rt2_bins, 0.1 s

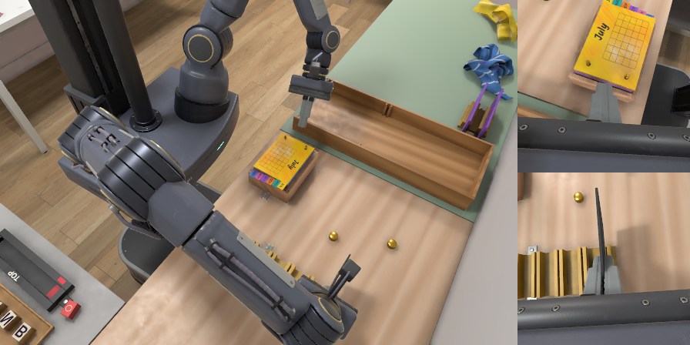R 614 -187 119, -2 57 -82, 100 -5 -6, 2. L 353 213 110, 14 -63 -77, -98 -22 0, 0. Base. Camera 626 -473 849, -31 51 -80, 85 52 0

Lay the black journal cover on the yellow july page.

0 127 138 143 128 137 128 254 128 128 128 128 128 128 254 128 128 128
